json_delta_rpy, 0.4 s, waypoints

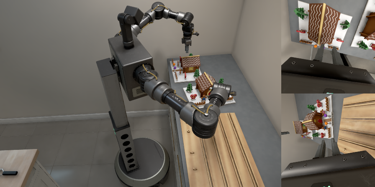R 461 -329 267, 32 56 -77, -2 -80 -59, 19. L 606 265 250, 1 0 -100, -32 -95 0, 26. Base. Camera -201 -1072 1189, 19 72 -67, 94 -34 -10

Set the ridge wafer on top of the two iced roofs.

{"right": {"position": {"x": 0.2, "y": -0.6, "z": -0.1}}, "left": {"position": {"x": -43.3, "y": -18.7, "z": 35.9}, "rotation": {"roll": -0.1, "pitch": 0.5, "yaw": 0.1}}}
